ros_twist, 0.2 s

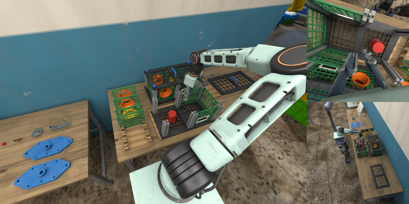R 427 -292 229, 0 -1 -100, -50 87 -1, 30. Base. Head -20 50. Camera -8 109 818, 60 -22 -77, -34 -94 0

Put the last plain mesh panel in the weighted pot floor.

twist: {linear: {x: 0.020, y: 0.270, z: -0.010}, angular: {x: 0.01, y: -0.01, z: 0.75}}
gripper: {position: 0.030}
cmd_vel: {linear: {x: 0.000, y: 0.000}, angular: {z: 0.00}}
head: {pan: 0.00, tilt: 0.00}
